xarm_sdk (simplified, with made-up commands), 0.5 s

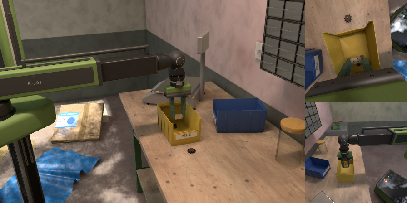R 451 607 853, 1 1 -100, -62 -78 -2, 36. Camera 1076 -394 1423, -56 73 -39, 80 59 -4
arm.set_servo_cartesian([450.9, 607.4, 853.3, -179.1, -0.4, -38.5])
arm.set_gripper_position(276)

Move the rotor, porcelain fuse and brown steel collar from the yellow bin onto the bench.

arm.set_servo_cartesian([546.1, 532.6, 853.8, -179.1, -0.4, -38.6])
arm.set_gripper_position(199)
